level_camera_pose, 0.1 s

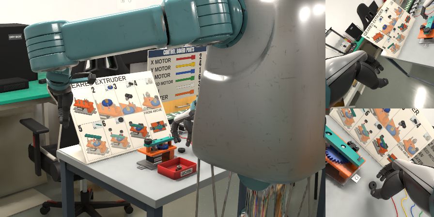R 84 535 1531, 0 100 0, -70 0 72, 38, tips 15 20 124, 21 73 125, 4 73 125. L -277 369 1216, 0 100 0, 25 0 -97, 27, tips 16 -25 125, 21 -68 125, 4 -67 125. Base. Camera 581, 1 26 97, 100 -2 0
R521634633500600500430500572038t500500500i500500500m500500500 L431592554500600500525500403027t500500500i500500500m500500500 B500500500

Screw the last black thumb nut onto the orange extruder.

Lm500501500
